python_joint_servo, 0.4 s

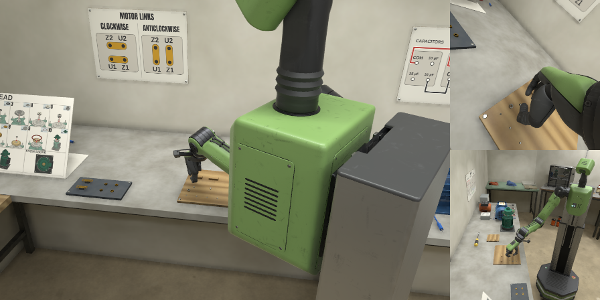R joints 25 21 77 -71 33, 604 -375 45, 0 0 -100, 81 -59 0, 11, tips 17 29 107, 18 65 108, 7 44 74, -10 40 66. Torso joints 768. Base. Camera -195 495 767, 54 -71 -46, -79 -61 2
arm.servo_j([0.436, 0.366, 1.339, -1.237, 0.568])
arm.gripper.move(0.011)
arm.move_thumb(0.017, 0.029, 0.107)
arm.move_index(0.018, 0.065, 0.108)
arm.move_middle(0.007, 0.044, 0.074)
arm.move_ring(-0.010, 0.040, 0.066)
torso.move(0.768)
base.move(0.000, 0.000, 0.000)

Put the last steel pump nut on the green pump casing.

arm.servo_j([0.426, 0.330, 1.234, -1.102, 0.510])
